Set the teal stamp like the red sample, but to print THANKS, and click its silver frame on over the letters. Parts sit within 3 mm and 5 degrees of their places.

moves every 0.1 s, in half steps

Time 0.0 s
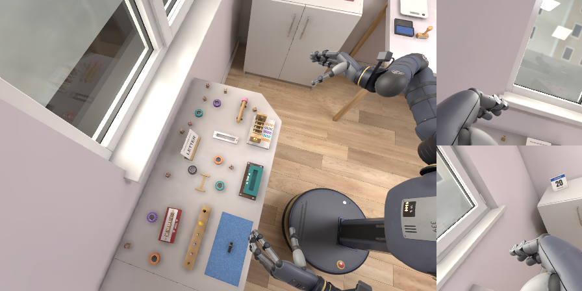C569 R584641380412545513514498599096t515488623i521606624m504606625r487607622l472604602e681655391 L539653248479543588595532507096t515512623i521394624m504394625r487393622l472396602e594715188

hold
B504500498
B514500494
B528500488
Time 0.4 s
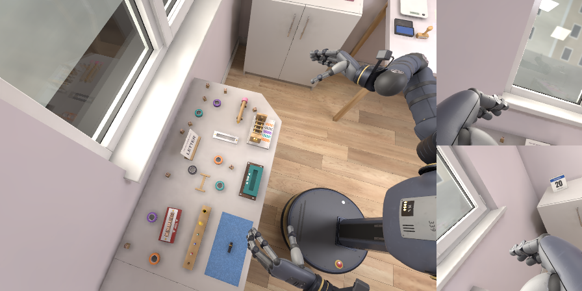C569 R583641381412545514515498599096t515488623i521606624m504606625r487607622l472604602e679655392 L537652250479543588594532506096t515512623i521394624m504394625r487393622l472396602e592715189

B541499482
B551499476
R495504504 B558499474
R501500502 B562498473
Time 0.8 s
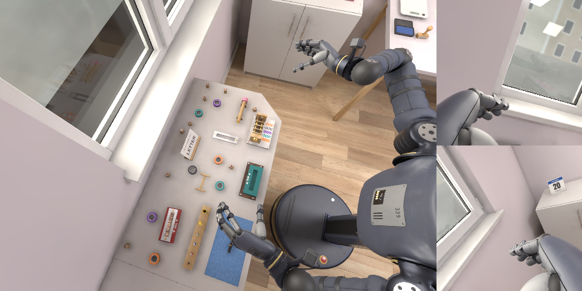C569 R570641395413545520522498598096t515488623i521606624m504606625r487607622l472604602e669655398 L514653268486543589595532500096t515512623i521394624m504394625r487393622l472396602e569715201

B562498472
B559498475
B552499479
B543499482
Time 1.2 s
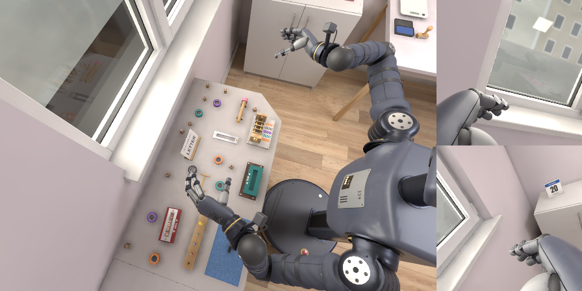C569 R557642411415546526529498596096t515488623i521606624m504606625r487607622l472604602e657655406 L493653288493544590595532492096t515512623i521394624m504394625r487393622l472396602e541715218

R503498497 B531499486
B518500492
hold
R507496495
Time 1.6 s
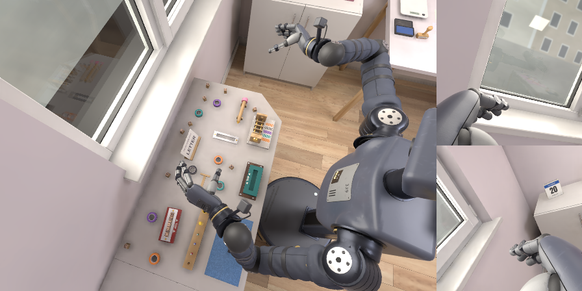C569 R554642415415545528531498595096t515488623i521606624m504606625r487607622l472604602e652655410 L487653294494543590594532491096t515512623i521394624m504394625r487393622l472396602e532715224

hold
hold
hold
hold
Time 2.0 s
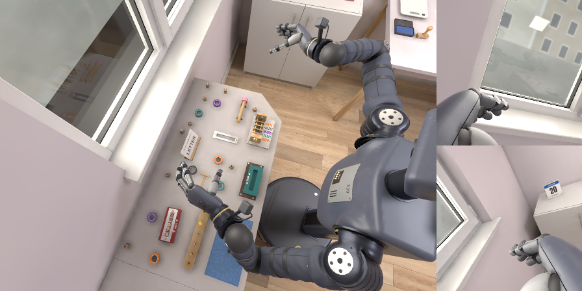C569 R555642415415545528531498595096t515488623i521606624m504606625r487607622l472604602e652655410 L488653293494543590594532491096t515512623i521394624m504394625r487393622l472396602e532715224

hold
hold
hold
hold
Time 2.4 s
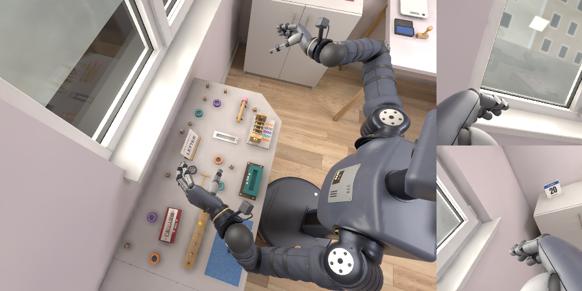C569 R555641415415545528531498595096t515488623i521606624m504606625r487607622l472604602e652655410 L488653293494543590594532491096t515512623i521394624m504394625r487393622l472396602e532715224

Rm500499500
Ri498500500m500488501r500494501l500499500
Ri496500500m500457488r500467498l502482507
Ri495500500m502442464r502438474l505451500
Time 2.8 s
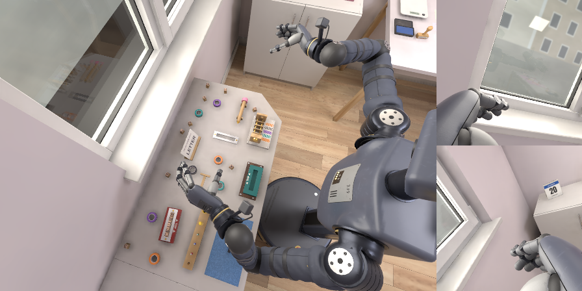C569 R555641415415545528531498595088t515488623i518605624m504576621r487585622l473594607e652655410 L488653293494543590594532491096t515512623i521394624m504394625r487393622l472396602e532715224

Rm502456455r502444453l507437474
Ri498500500m502480465r503469452l505456455
Rl503484459
Rm500498493
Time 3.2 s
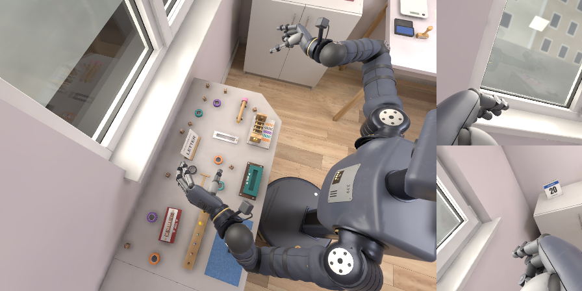C569 R555641415415545528531498595072t515488623i516605624m506544578r490540571l478539564e652655410 L488653293494543590594532491096t515512623i521394624m504394625r487393622l472396602e532715224

Rm500499495l501500496
Rr501500498l500500498
R500502500l500500498e506492499 L500502500e509498496
Rr500500498e510484498 Le517496495
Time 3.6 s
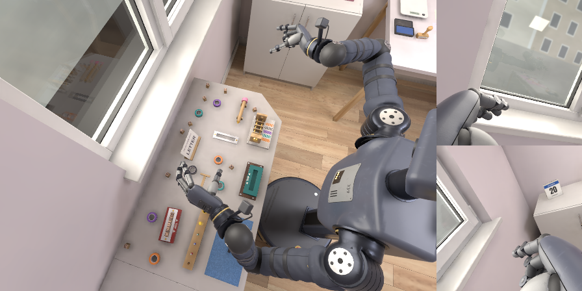C569 R555642415415545528531498595072t515488623i516605624m506543574r490540569l479539560e653654410 L488653293494543590594532491096t515512623i521394624m504394625r487393622l472396602e532715224

Rr500501497e514476496 Le525492493
Rr500500498e515470496 Le529490492
Re515466496 Le533488490
Rr500500499e514468496 Le533486490
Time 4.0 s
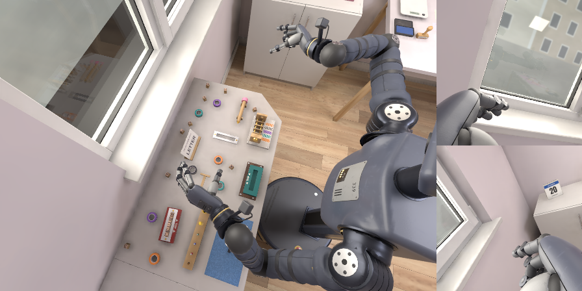C569 R555641415415545528531498595072t515488623i516605624m506543574r490540567l479539560e656648409 L488653293494543590594532491096t515512623i521394624m504394625r487393622l472396602e538713222

Re512472497 L500500500e527486493
R500498500e508478499 Le519490494
Re504486498 L500498500
hold
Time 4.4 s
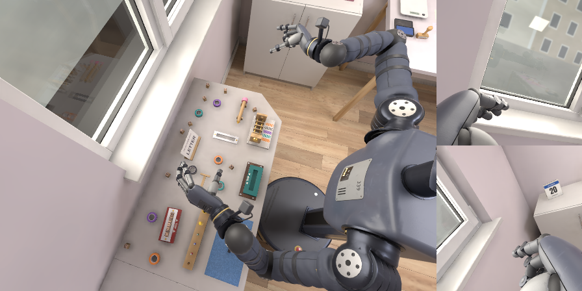C569 R555641415415545528531498595072t515488623i516605624m506543574r490540566l479539560e657643408 L488652293494543590594532491096t515512623i521394624m504394625r487393622l472396602e543711221

L500500500
hold
hold
R501510497503496497500t500502501i500498501 L500512496496500502500
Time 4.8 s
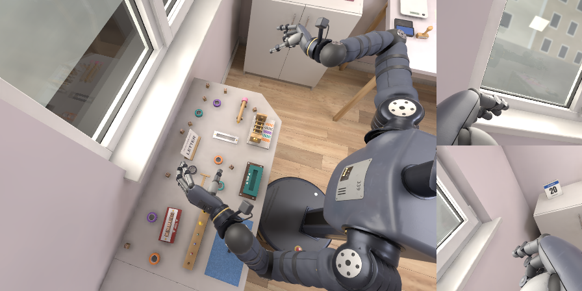C569 R555642415415545528531498595072t515488623i516605624m506543574r490540566l479539560e657643408 L488653293494543590594532491096t515512623i521394624m504394625r487393622l472396602e543711221

R500524496508490492500t500510501i500490501 L499526492493500503500
R501534493514482487500t500512501i500489501 L497542484485502504500
R501540493521474482500t500513501i500487501 L494554476475502508500
R499548492527464477500i499487500 L491566469468502512500
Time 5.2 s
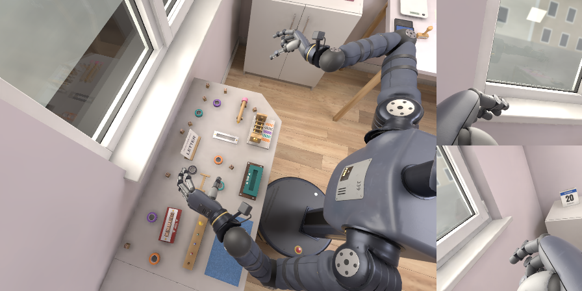C569 R555650414417552521515484598051t515502627i516591625m506543574r490540566l479539560e664642406 L487663289493555583592535485096t515512623i521394624m504394625r487393622l472396602e546711214

R497552488531458471500i499487500 L491572465464502513500
R498554486534456468500t500503498i500489500 L490572461464502513500
R496554486537454469500t500508499i500488500 L490572461464502511500
R496554485535454470500t500510500i500495500 L488572462462502512500
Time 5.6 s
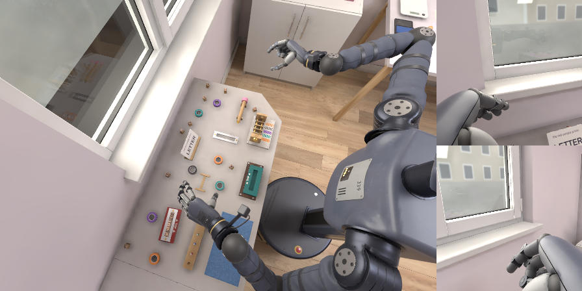C569 R555662410426566510476460589036t515508624i515576626m506543574r490540566l479539560e674637402 L485680280488575565589538473096t515512623i521394624m504394625r487393622l472396602e550710201

R496552485534454468500t500511500i500495500 L488572462462502512500
R496552485535456470500t500511500i500496500 L490574463462502514500
R495554483535456470500t500499500i500498500 L492572466464502513500
R495554483534454468500t500510498i501485497m500501499r500500499l500500499 L493564475470502511500
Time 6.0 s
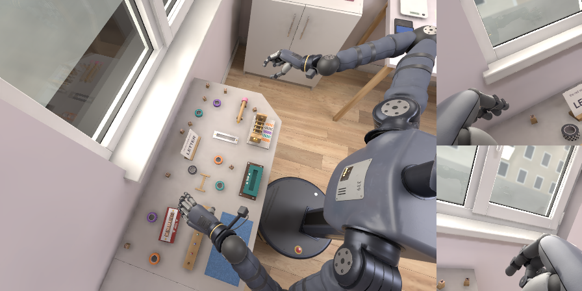C569 R554674407441580506440450563026t515517625i515573625m506543574r490540566l479539560e676634401 L482696272481588544584538462096t515512623i521394624m504394625r487393622l472396602e555708191

R495554483534454468500t500502500i500499500m500501500r499500500l501500500 L494554481477500508500
R495556483535456470500t500504500 L495538489486500504500
R494558481535456470500t500500501m500500501r500500501 L498524496
R494560481535454470500t500501500 L499510498498500501500
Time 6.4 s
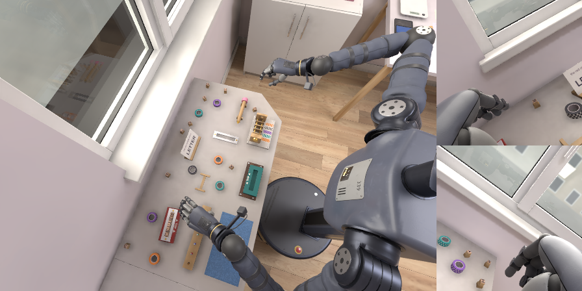C569 R553687403458590511414456526022t515521624i515571626m506544574r490540566l479539560e673636402 L481703270478591536583536458096t515512623i521394624m504394625r487393622l472396602e558707188

R495562483535454470500
R495566483537454469500
R495570483537454469500
R495574483533458471500 L500500500
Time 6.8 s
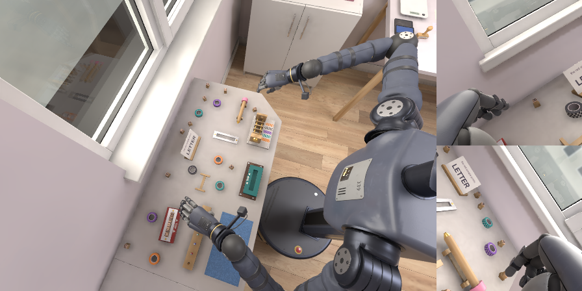C569 R553702400473594523404476486021t515522624i515572626m506544574r490540566l479539560e667644405 L481703269478591536583537458096t515512623i521394624m504394625r487393622l472396602e558707188

R496574486528464475500
R500568489521474482500
R499556494513484490500
R501540497
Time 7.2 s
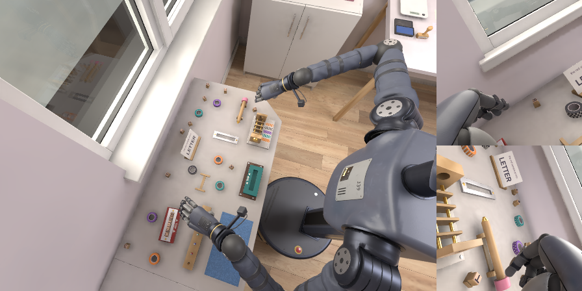C569 R553715398480593531406490468021t515522624i515572626m506544574r490540566l479539560e661652407 L481703269478591536583537458096t515512623i521394624m504394625r487393622l472396602e558707188

R500524500
R500510500
hold
hold
R497508497
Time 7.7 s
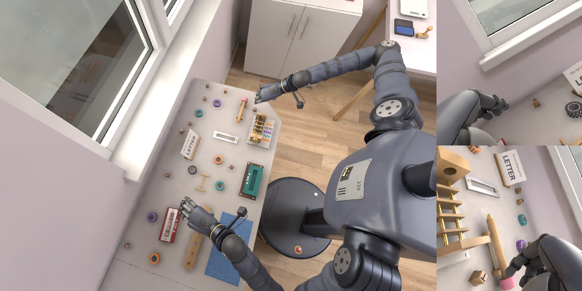C569 R553717398480593531406490468021t515522624i515572626m506544574r490540566l479539560e660653407 L481703269478591536583537458096t515512623i521394624m504394625r487393622l472396602e558707188

R489518496
R482528493e477520503
R478532490
R483526492
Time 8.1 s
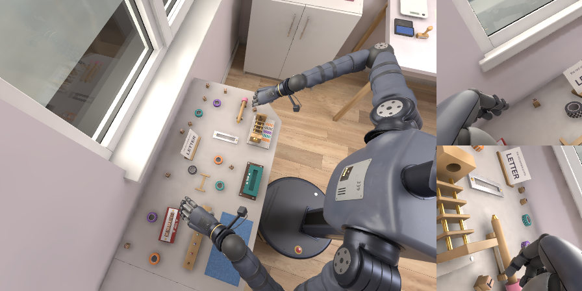C569 R549723397479593531406490468021t515522624i515572626m506544574r490540566l479539560e656658407 L481703270478591536583537458096t515512623i521394624m504394625r487393622l472396602e558708188

R491516495
R497506497
hold
hold
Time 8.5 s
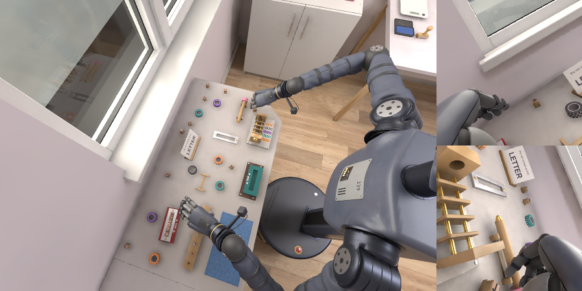C569 R548725396479593531406490468021t515522624i515572626m506544574r490540566l479539560e655660407 L481703269478591536583537458096t515512623i521394624m504394625r487393622l472396602e558708188

hold
R498512501t500505500i500495500
R496526500
R496526500i500494500
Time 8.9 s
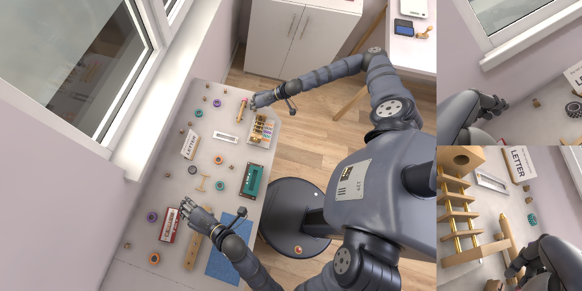C569 R548728396480593531406490468015t515526624i515568626m506544574r490540566l479539560e654661407 L481703269478591536583537458096t515512623i521394624m504394625r487393622l472396602e558708188

R497518499500498500500t500504500i500494500
Ri500494500
Rt500504500i500494500
R500500500t499504500i500494500
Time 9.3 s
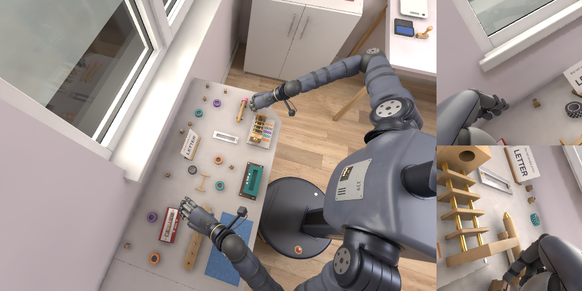C569 R547730396479593531406490467008t515530624i516561626m506544574r490540566l479539560e653662407 L481703269478591536583537458096t515512623i521394624m504394625r487393622l472396602e558708188

Rt500504500i501494500
Rt500504500i501494500
Rt500502500i500496499
Rt501506498i501492497m500500498r500500498l500501498
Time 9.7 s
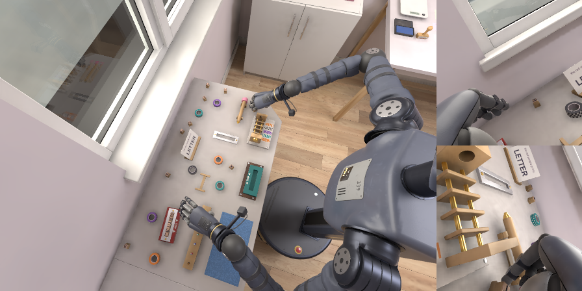C569 R547730396479593531406490467005t515531625i516558626m506544574r490540566l479539560e653662407 L481703269478591536583537458096t515512623i521394624m504394625r487393622l472396602e558708188

Rt502511496i502489495m500500497r500500497l500500497
Rt502512496i502489496m500500497
Rt501513496i502489496m500500497r500500497l501500497
Rm500500497r500500497
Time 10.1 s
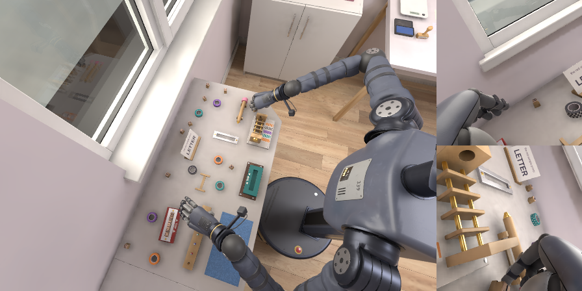C569 R547730396479593531406490467004t515532624i516557625m506544570r490540563l479539556e653662407 L481703269478591536583537458096t515512623i521394624m504394625r487393622l472396602e558708188

R500490500t501512497m500500497l501501498
R502476499m500500497r500500497l500500498
R500454496500498500500
R500436489500492500500m500500497r500501497l500500498
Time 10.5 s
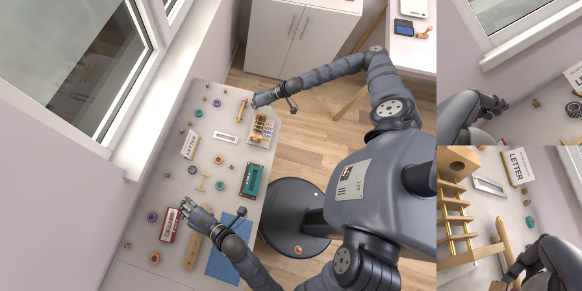C569 R547723395479593531407490466004t515532624i516557626m506544567r490540559l479539554e654660407 L481703270478591536583537458096t515512623i521394624m504394625r487393622l472396602e558708188

R499424472502472499500
R500422454502452499500m500500497r500501498l500501498
R500436439500440500500
R499454431500434500500t502512497m500501498r499501499l500501499
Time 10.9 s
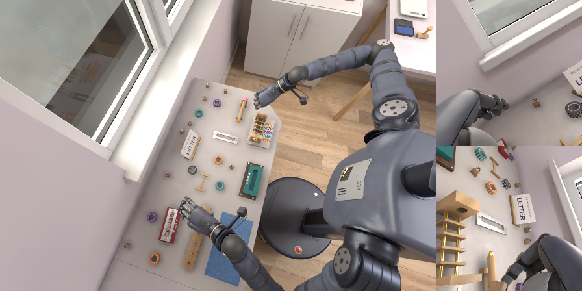C569 R547709384469592523424491435004t515532624i516557626m506544564r491541557l479540552e655654408 L481703269478591536583537458096t515512623i521394624m504394625r487393622l472396602e558708188

R498468425500432500500
R496476421500430500500
R496482419500430500500m500500499r500501499l500501499
R495484417500432500500
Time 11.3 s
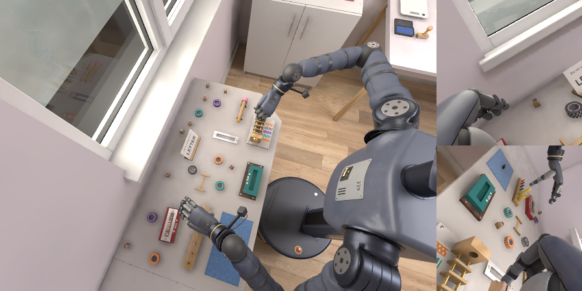C569 R546703367462592505466491407004t515532624i516557626m506545563r490542556l478541551e647657409 L481703269478591536583537458096t515512623i521394624m504394625r487393622l472396602e558708188

R496490415500432500500
R496494415502432499500
R494498415502432499500
R494500415500432500500e401528482 L500500500
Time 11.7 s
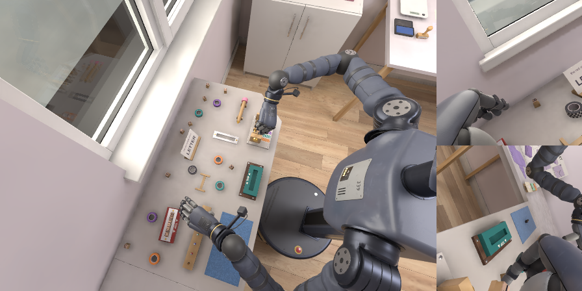C569 R545702348464592487515492401004t515532624i516557626m506545563r490542556l478542551e630665407 L481703269478591536583537458096t515512623i521394624m504394625r487393622l472396602e558708188

R494502415500432500500e398522474
R492506416500432500500e394522467
R493510418500434500500
R494516420501434502500
